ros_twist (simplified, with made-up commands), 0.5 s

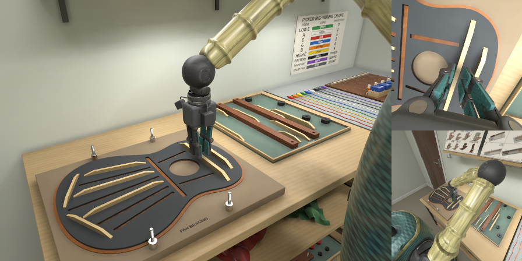R 614 38 64, 0 0 -100, -17 -99 0, 19. Base. Camera 63 554 501, 66 -60 -45, -68 -73 -2

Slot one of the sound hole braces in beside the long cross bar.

twist: {linear: {x: -0.042, y: -0.155, z: 0.043}, angular: {x: 0.00, y: 0.00, z: 0.00}}
gripper: {position: 0.016}
cmd_vel: {linear: {x: 0.000, y: 0.000}, angular: {z: 0.000}}
